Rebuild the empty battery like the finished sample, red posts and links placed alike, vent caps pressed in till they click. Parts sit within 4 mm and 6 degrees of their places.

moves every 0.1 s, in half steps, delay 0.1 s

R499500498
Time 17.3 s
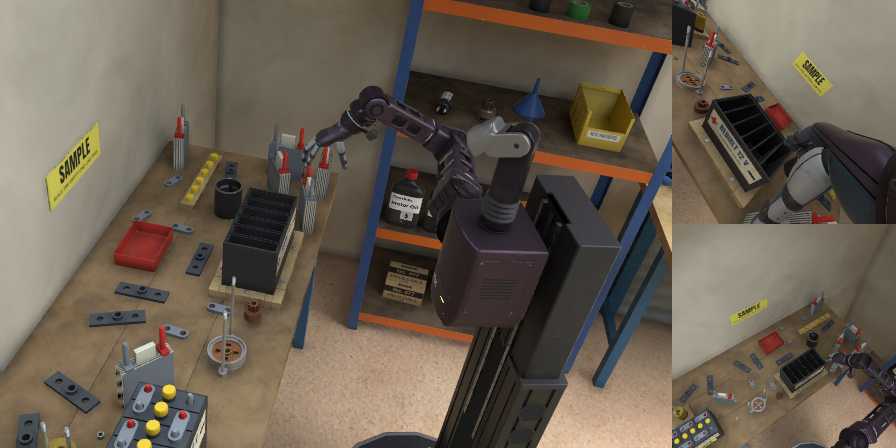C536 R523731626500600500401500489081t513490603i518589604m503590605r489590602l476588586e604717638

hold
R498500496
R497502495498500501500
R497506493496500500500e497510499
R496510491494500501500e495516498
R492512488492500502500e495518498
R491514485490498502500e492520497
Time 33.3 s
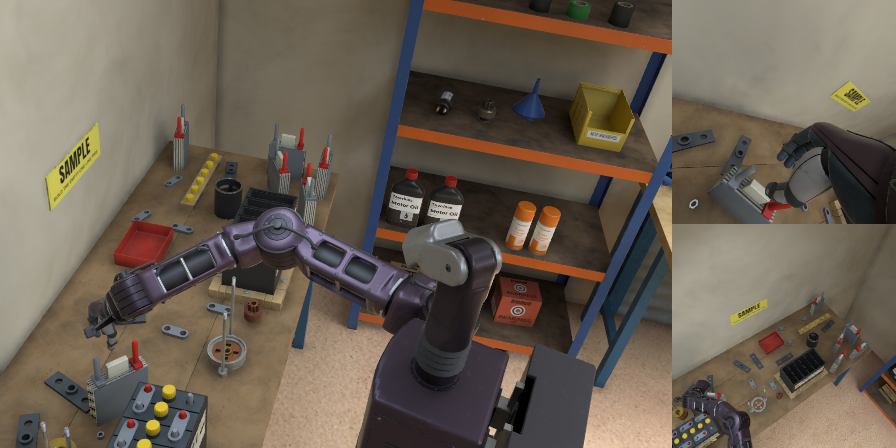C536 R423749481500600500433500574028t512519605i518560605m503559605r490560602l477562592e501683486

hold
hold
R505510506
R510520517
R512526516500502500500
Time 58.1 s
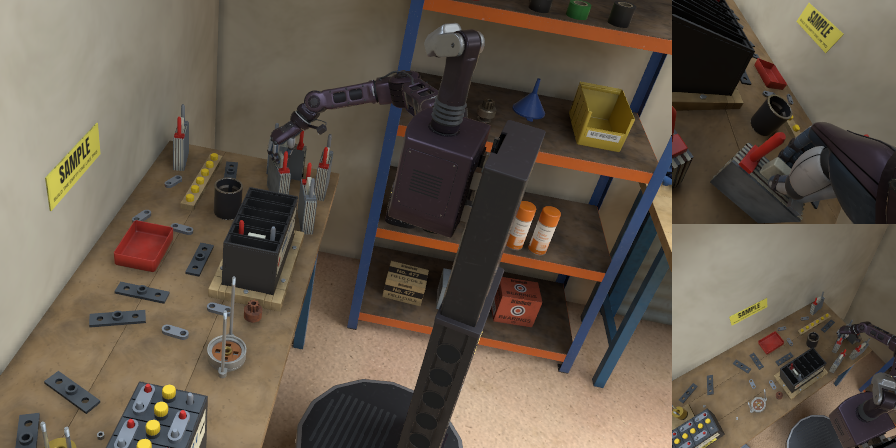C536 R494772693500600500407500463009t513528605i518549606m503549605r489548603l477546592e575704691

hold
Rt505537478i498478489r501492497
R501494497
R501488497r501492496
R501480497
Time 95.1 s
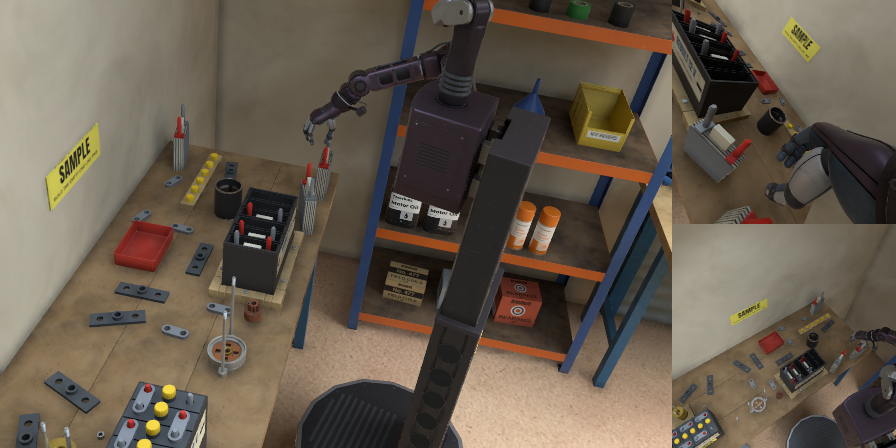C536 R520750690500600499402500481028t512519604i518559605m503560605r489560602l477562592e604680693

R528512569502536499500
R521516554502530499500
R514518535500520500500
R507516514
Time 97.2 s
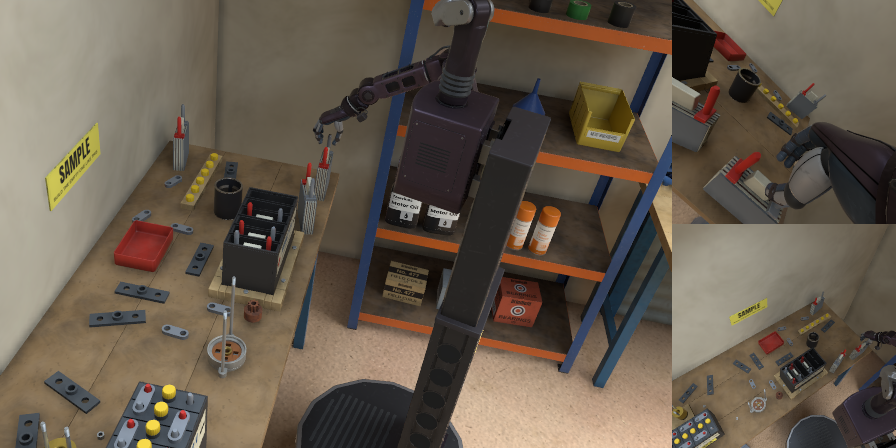C536 R527761707500600500401500510028t512519604i518559605m503560605r489560602l477562592e605682693

R499544498
R501538497
R501526497
R501514497
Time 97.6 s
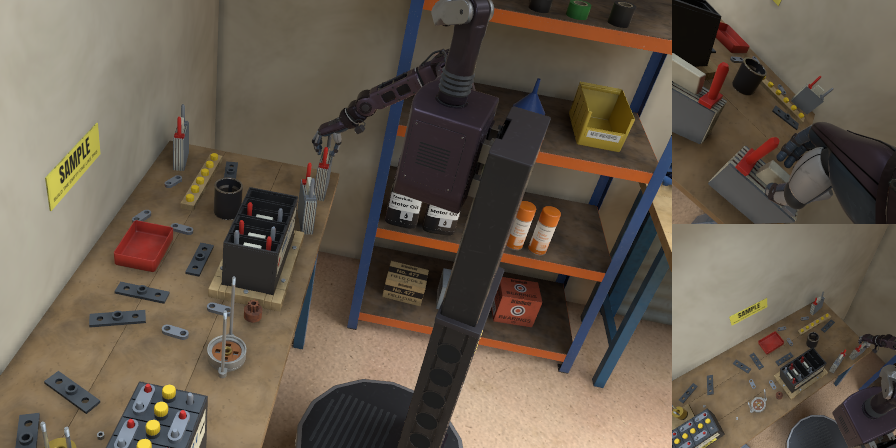C536 R527771707500600500401500511028t512519604i518559605m503560605r489560602l477562592e600685693

hold
hold
hold
Rt500505500i500495500m500495500r500495500l500496500
hold
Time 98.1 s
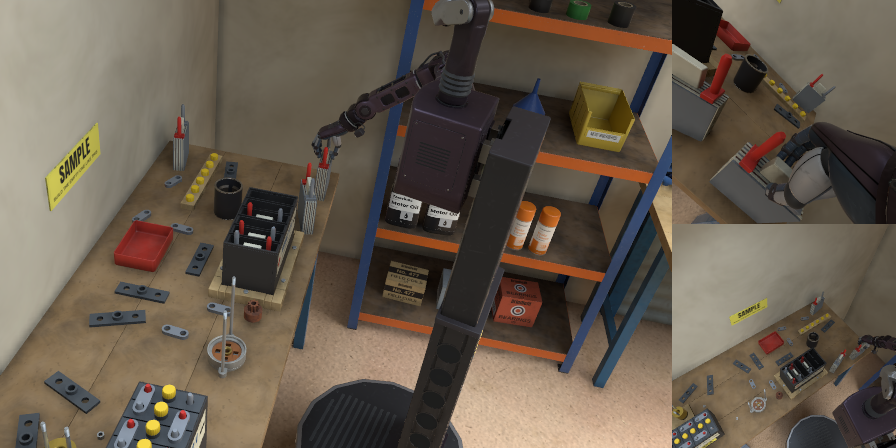C536 R527773707500600500401500511028t512519604i518559605m503560605r489560602l477562592e600686693

Rt500505500i500495500m500495500r500495500l500495500
Rt500504500i500495500m500495500r500495500l500495500
Rt500504500i500495500m500495500r500495500l500494500
Rt500504500i500495500m500495500r500495500l500494500
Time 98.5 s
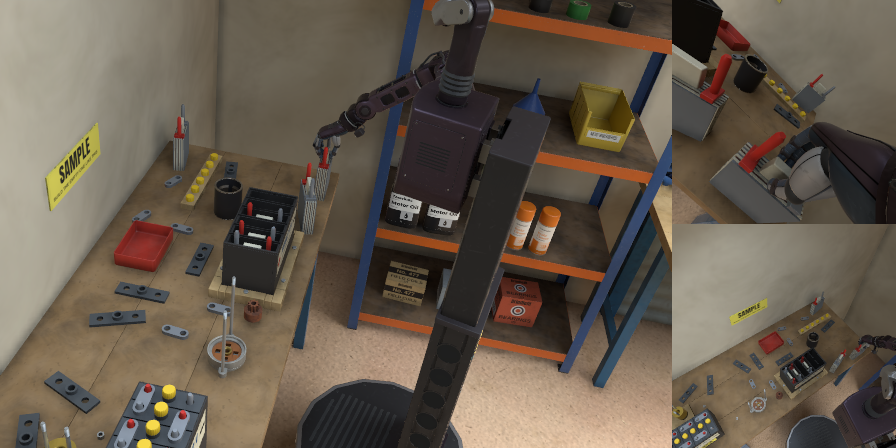C536 R527772707500600501401500511016t513525604i518553605m503553605r489553602l476556592e600686693

Rt500504500i500495500m500495500r500495500l501494500
Rt500505500i500495500m500495500r500495500l501494500
Rt500501500i500499500m500499500r500494500l500494500
Rt502516494i499492496m500496497r501497499
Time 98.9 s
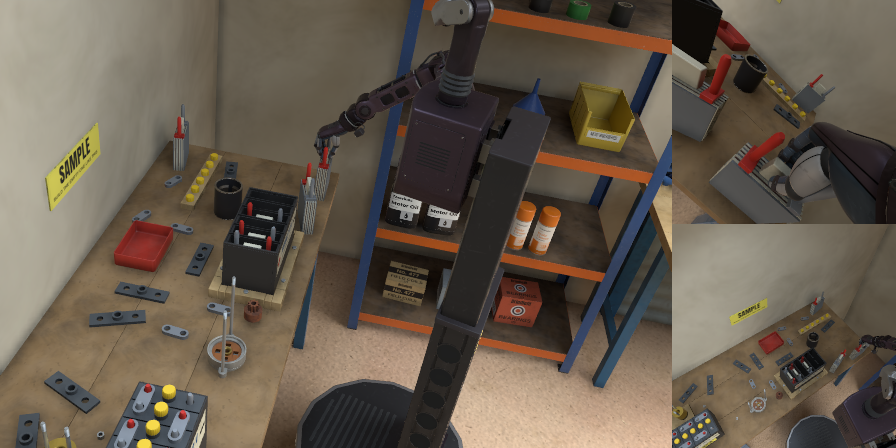C536 R527772707500600501401500511009t513527605i518549606m503549606r489548603l477548592e600686693

Rt504530485i499485493m501493496r501495498
Rt506539476i499480489m501490494r501493497
R500496496t505537478r501493497
R498494496i498479490m500489495
R498486496r501492497
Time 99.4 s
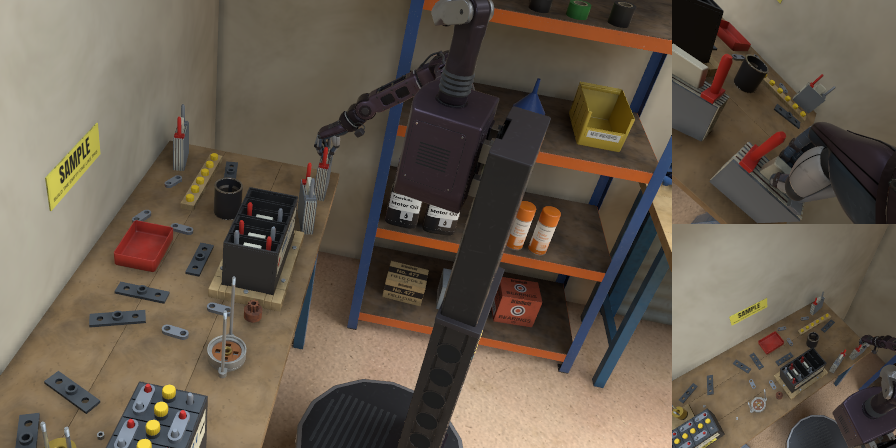C536 R527772707500600501401500510006t513530604i517548605m504548605r489548603l476545592e600686693

R498476496501498502500
R496456497501494502500
R496436495501488502500i498477488
R494408492500482500500
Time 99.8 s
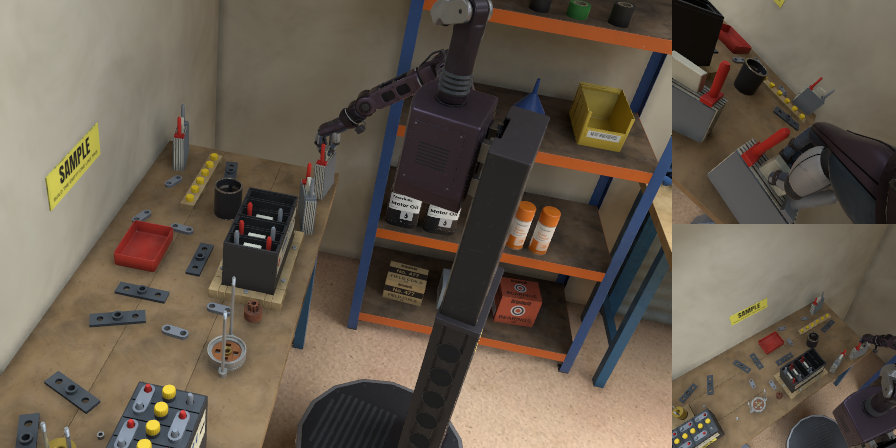C536 R527769707500600501400500508005t516530604i518550606m503547605r489544602l476545592e601685693

R491394491500476500500
R486384489500472500500
R478384486500468500500
R469380481500466500500t501535479
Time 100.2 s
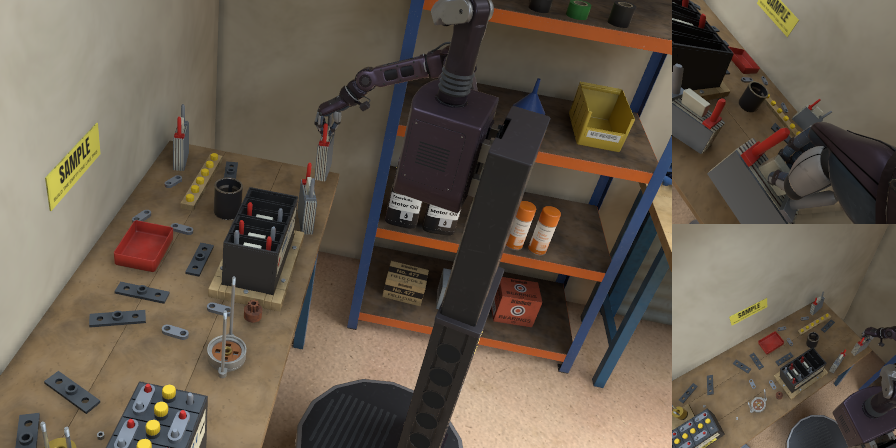C536 R525750706500600501400500492005t516530604i519549606m503547605r489544602l476545592e606680693

R459382479500466500500
R450388473500466500500
R439396464500466500500
R430408455500466500500t500535479e431488508
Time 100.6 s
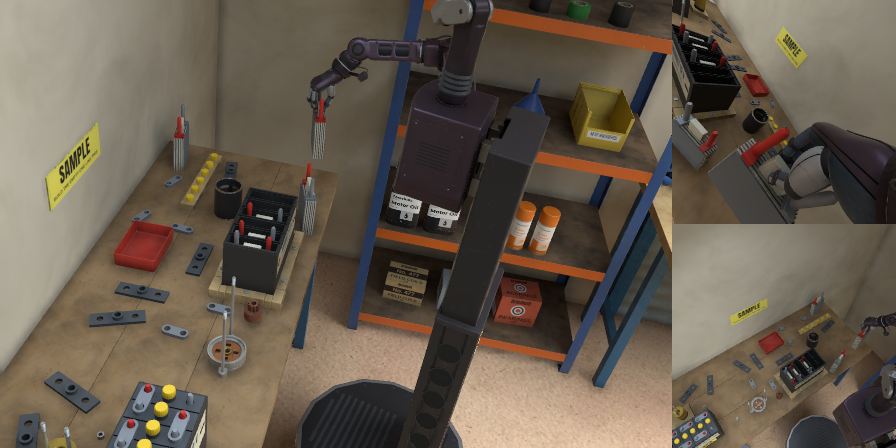C536 R516730702500600501405500469005t516530604i519549606m503547605r489544602l476545592e602677693

R424418447500468500500e418486505
R423430439500468500500e414486501
R420440429500466500500e407490495
R423452421500466500500e409490490
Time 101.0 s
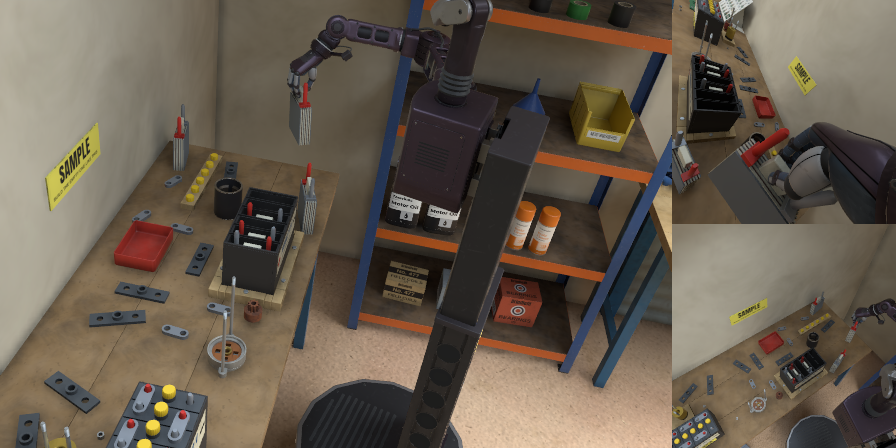C536 R501716693500600501414500449005t515530604i519549606m503547605r489544602l476545592e587675694

R426460413500468500500t499535479i497476488e411490484
R432468406500468500500e417494479
R437472399501466502500e420494476
R446480395501466502500e424492474
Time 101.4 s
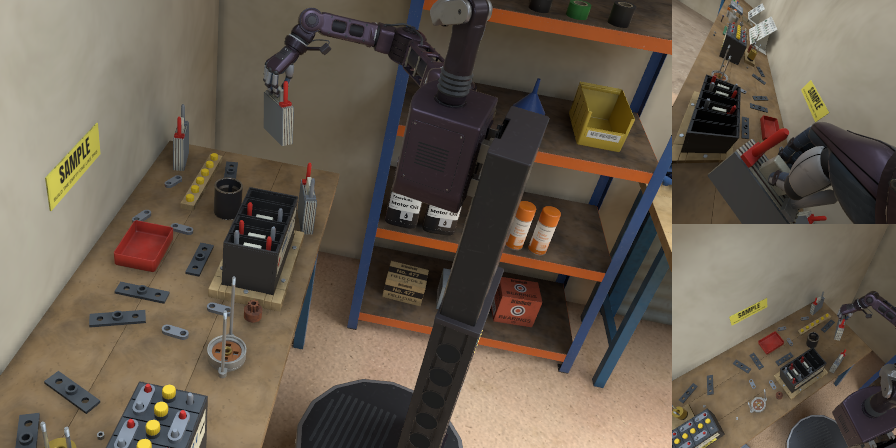C536 R487710676500600500428500431006t515530604i519549606m503547605r489544602l476545592e570674691

R455484391500468500500e431494471
R466490386500468500500e435498469
R474494384500468500500e438502467
R484500382500466500500e447506467
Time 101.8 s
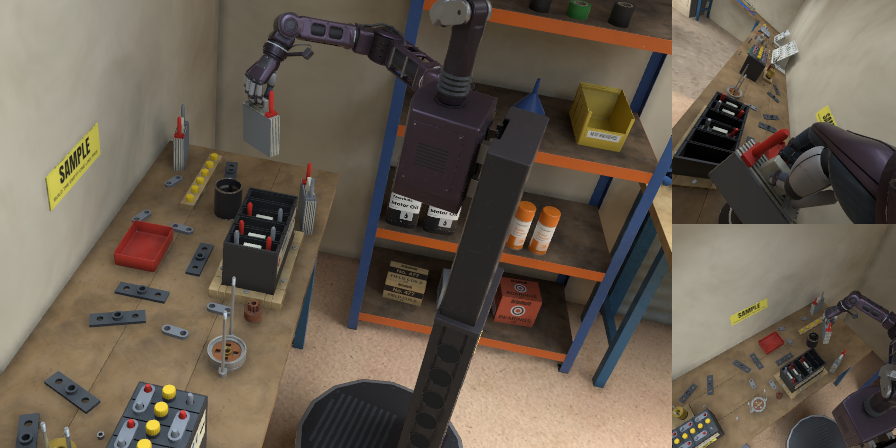C536 R478709655500600500445500416006t515530604i519549606m503547605r489545602l476545592e555673686

R495504381500466500500t498535479e450504468
R504508381500466500500
R513512381500468500500
R520518387498468501500
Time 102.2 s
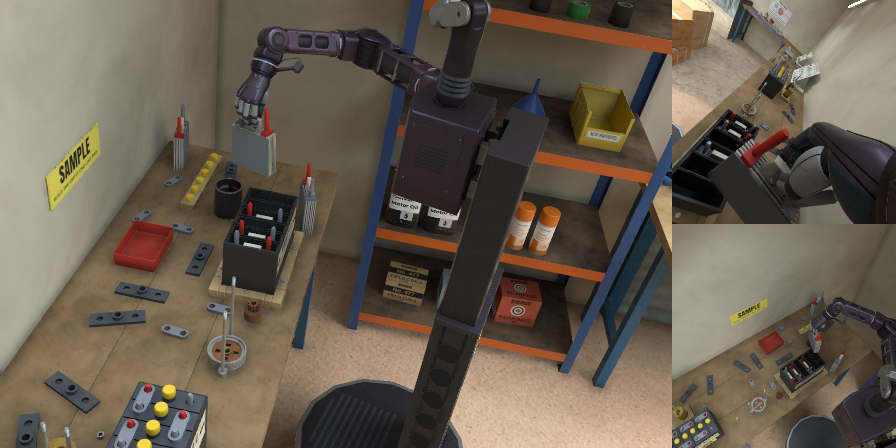C536 R477712633500600501466500406006t514530604i519549606m503547605r489545602l476545592e545674679

R527524392498468501500e466516470
R528528405500470500500e471516472
R530530418500474500500e474520473
R528534434500478500500e477524475
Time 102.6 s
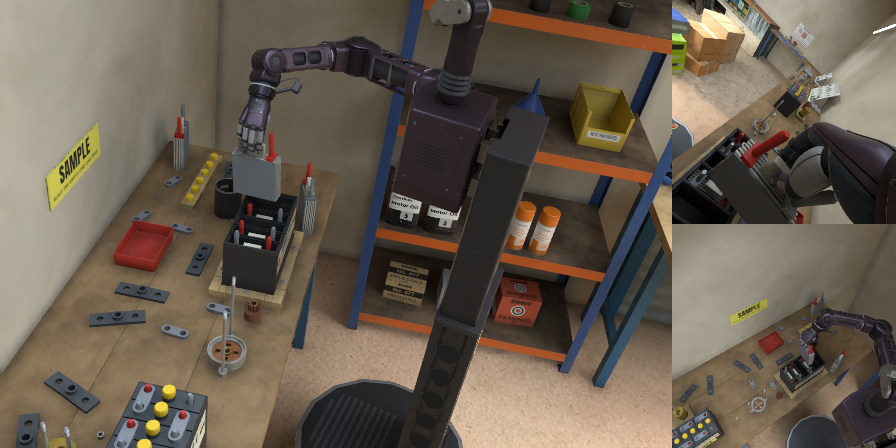C536 R481718613500600500486500401006t514530604i519549606m503547605r489545602l476545592e538678673

R523530450500482500500e485516483
R517524466500486500500e490512487
R510516480500492500500e494510492
R507510488500494500500e498506496
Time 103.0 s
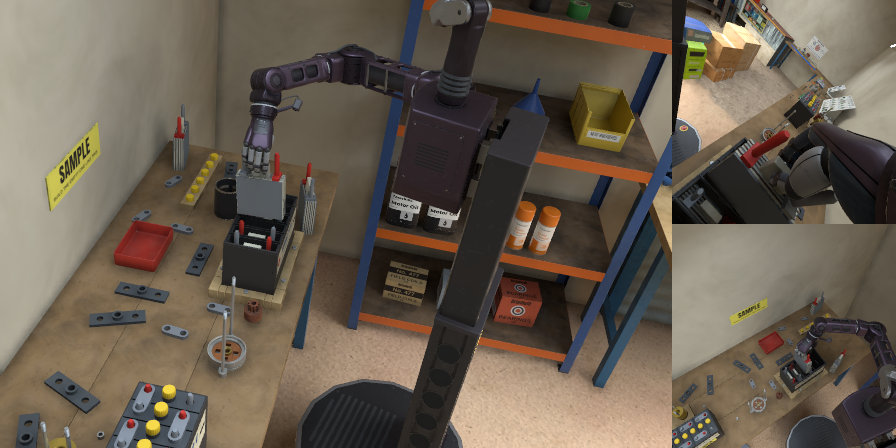C536 R485725604500600500497500400006t513530604i519549606m503547605r489545602l476545592e534682669

R504502494
R503496496t498535479i498476487r501493497
hold
hold
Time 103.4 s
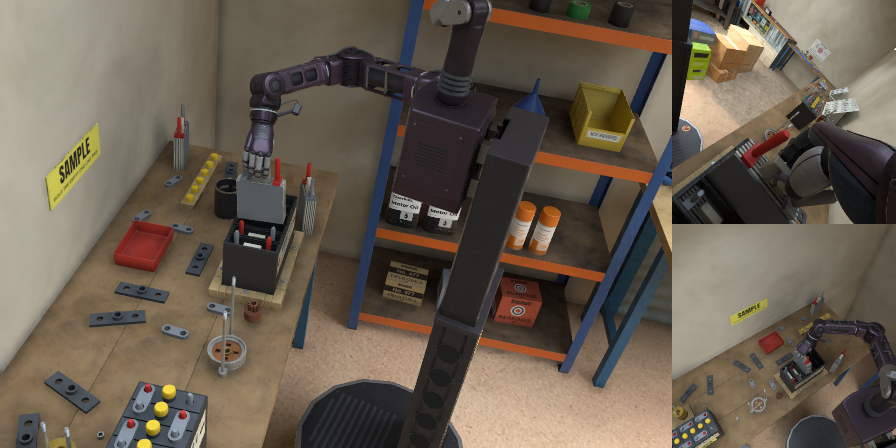C536 R485727604500600500499500400006t513530604i518549606m503547605r489545602l476545592e534683669

hold
hold
R505492496
hold
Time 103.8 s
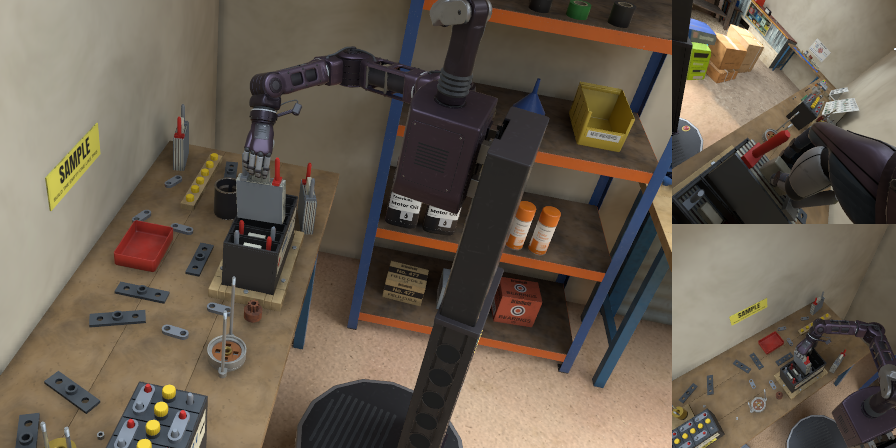C536 R485727604500600500499500400006t513530604i517549606m503547605r489545602l476545592e534683669

hold
hold
R508500494501498502500
R513508490501496502500
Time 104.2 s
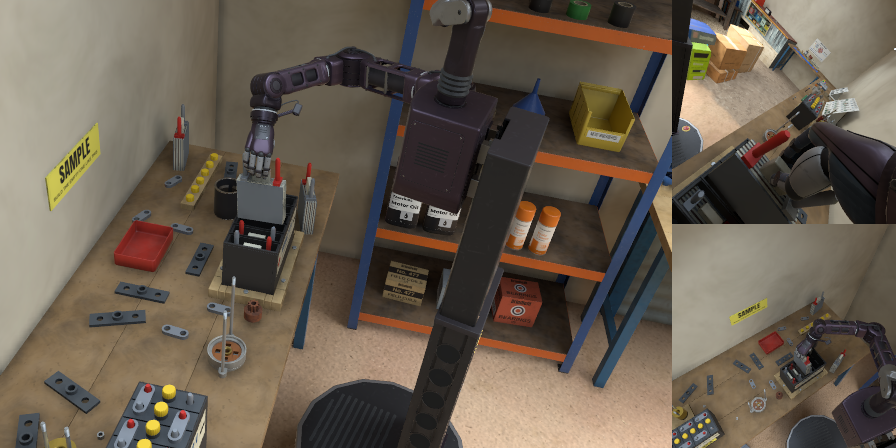C536 R486727604500600500499500400006t513530604i517549606m503547605r489545602l476545592e534683669

R511516490
R504516494502498499500
R498510496
R495502498
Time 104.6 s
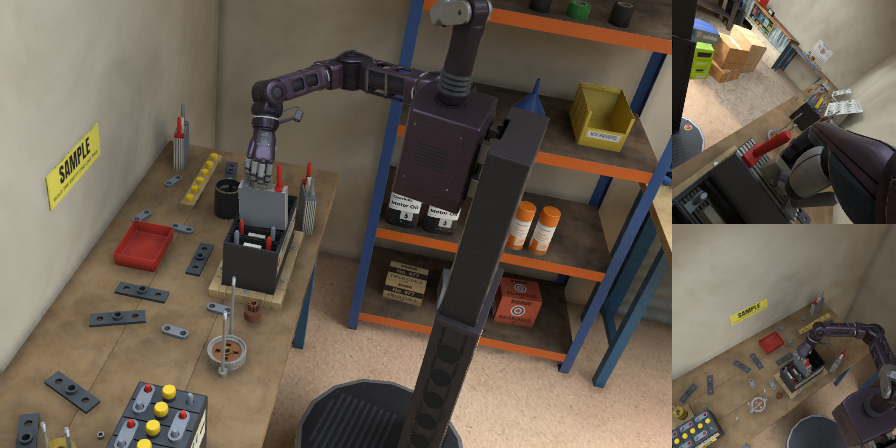C536 R487731603500600500501500400006t513530604i517549606m503547605r489545602l476545592e534685668

R491496500
R491494500
R494494496
R496498497
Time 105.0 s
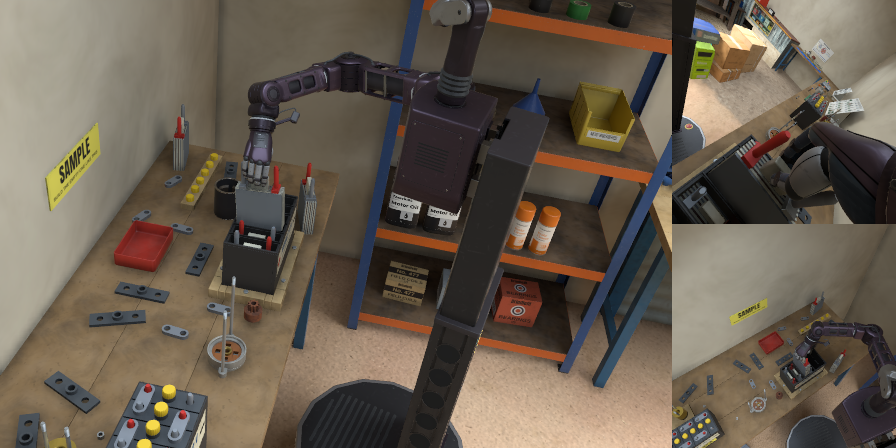C536 R485733603500600500501500400006t512530604i517549606m503547605r489545602l476545592e534686667

R500506496
R503512496t498534480r502492496
R503508496
R504500498
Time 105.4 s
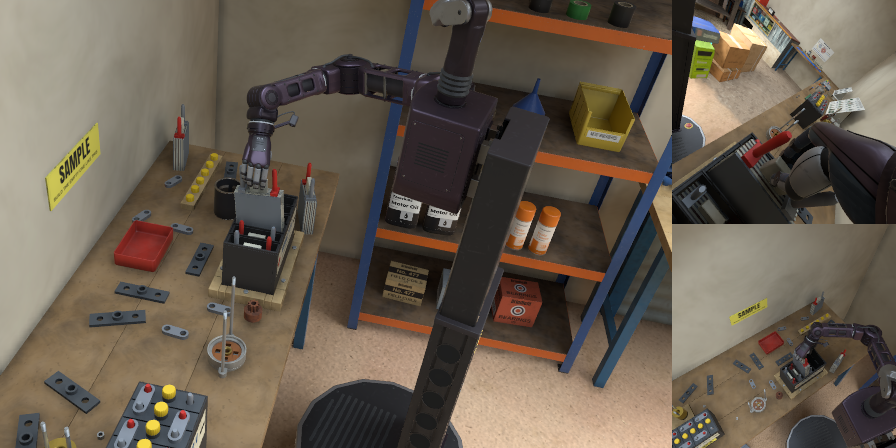C536 R485735603500600500501500400006t512530604i517549606m503547605r489545602l476545592e533687667

hold
Rr501493497
hold
R505496497
R510504498
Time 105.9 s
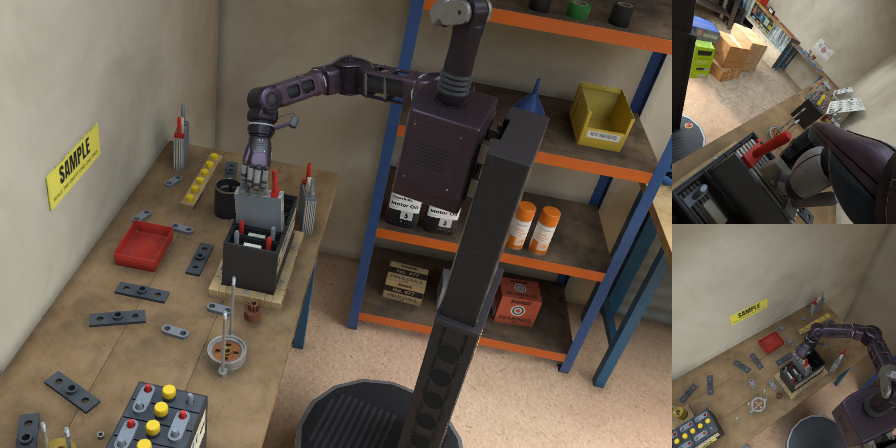C536 R485736603500600500501500400006t512530604i517549606m503547605r489545602l476545592e534688667

R517520499
R518534500
R517552499e512530501
R513570499e508536494
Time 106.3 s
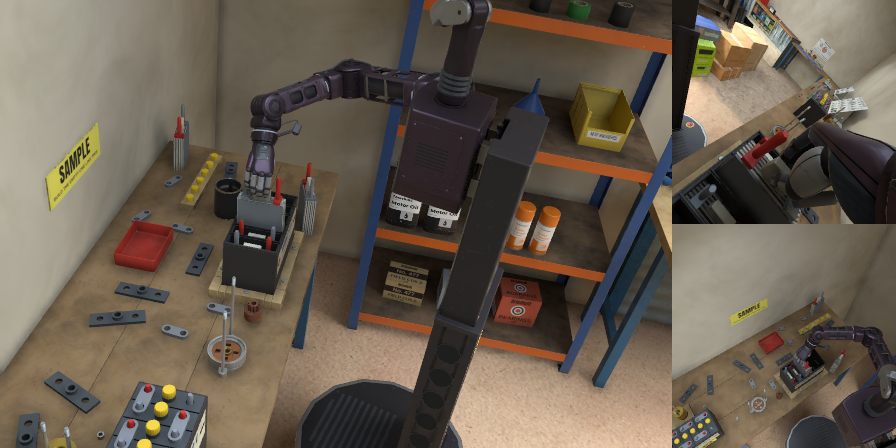C536 R487742604500600500501500400006t512530604i516549606m503547605r489545602l476545592e535691668

R508578498e506540489
R505578497e504540485
R503564496e501534484
R503546496e500524487
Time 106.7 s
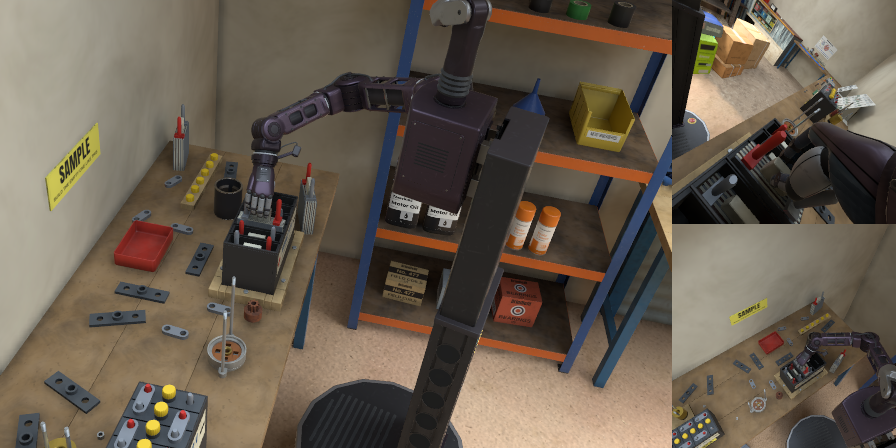C536 R488758604500600500501500400006t511530604i516549606m503547605r489545602l476545592e537699666

R504526498e501514493
Re501506497
hold
hold
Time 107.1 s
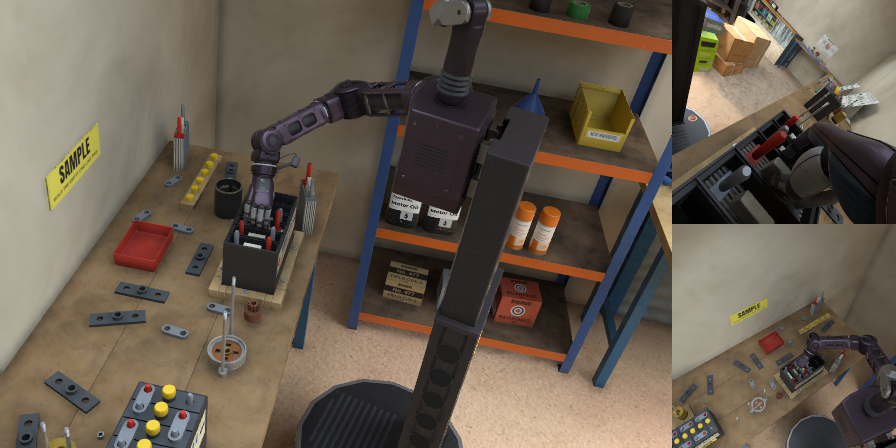C536 R488764604500600500501500400006t511530604i516549606m503547605r489545602l476545592e537703664

Rt499532483i500478489m501491496
Rt497527487i500481491m501493496r501494497
Rt496523490i500483493m501494498r501495498
R504492498t496520492i500485494m501495498
Rt497519492i500486494m501496498r501496498
Rt500518493m500496498
R502504499t507511496i499495498m500496498r501500500l501499500
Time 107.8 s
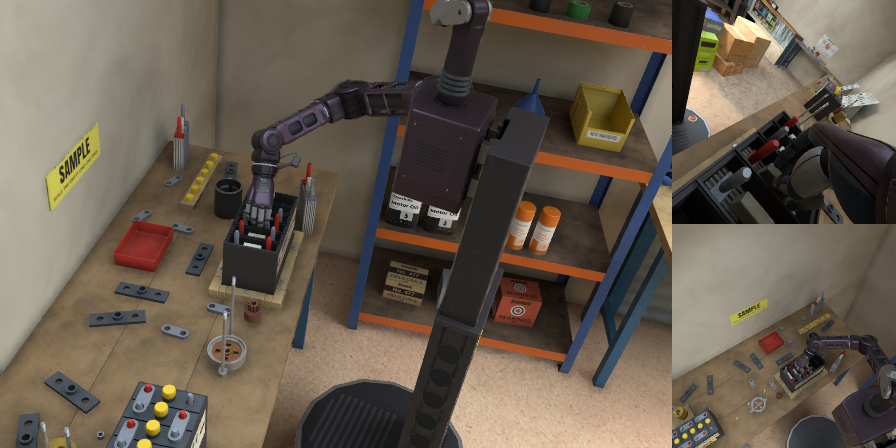C536 R488763603500600500501500400000t507537602i517542603m504546605r489542601l476545592e537703664

Rt507507498i500500501r500501501
Rt505495504i500506504m500495500r500501502
Rt504495504i501504504
Rt504497503m500495500
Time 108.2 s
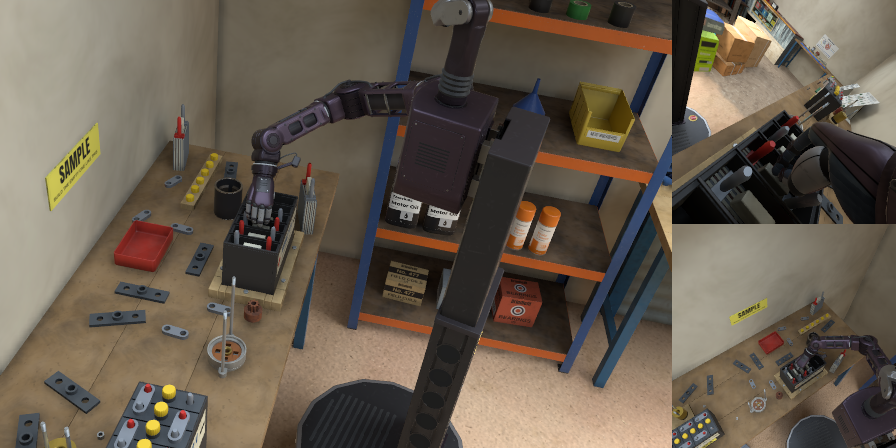C536 R488764604500600500501500400000t509540601i517538603m504547605r490542601l477544592e537703664

Rt504501500i500502500m500497498
Rt503504499i500498499m500497498
hold
Rt503504499m500497499
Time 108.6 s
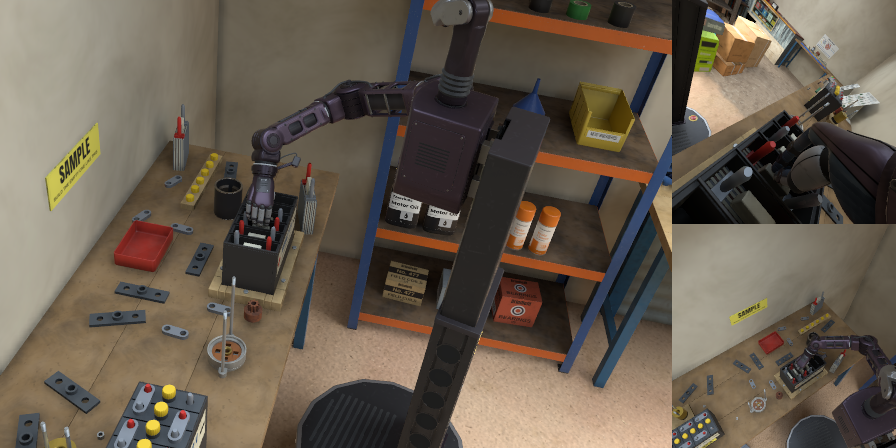C536 R489764604500600500501500400000t510536604i518542605m503544605r490542602l477544592e537703664

hold
R501492497t503502500i499499500m500498500r500501500l499501500
R501478497t502497500i500503500m500503499r499505500l499504500
R501460497t502491500i500509500m500508500r500507500l499509500
R501446497t502489501i500512501m500508499r500511500l500510500
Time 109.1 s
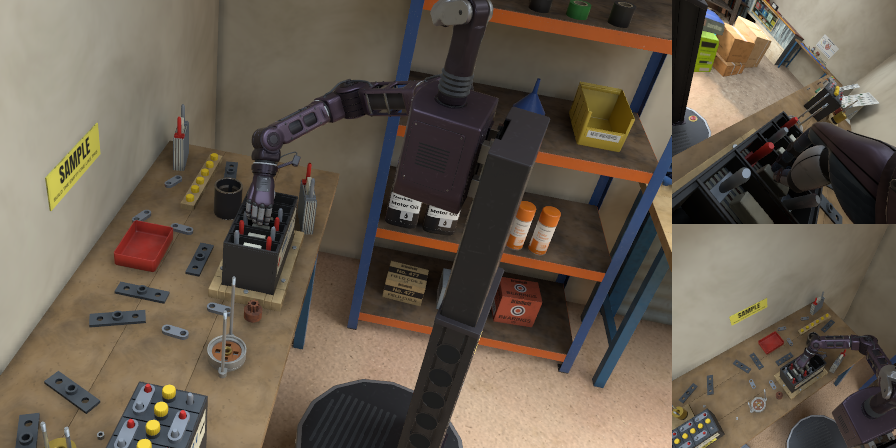C536 R488761604500600500501500400000t511536604i518543605m503545605r489545602l476546592e537701665

R505444506500506500500t501490500i500510500m500508500r500508500l499508500
R513448523500522500500t500489500i500511500m500510500r500511500l500507500
R521462541500536500500l501508500
R527474553500542500500
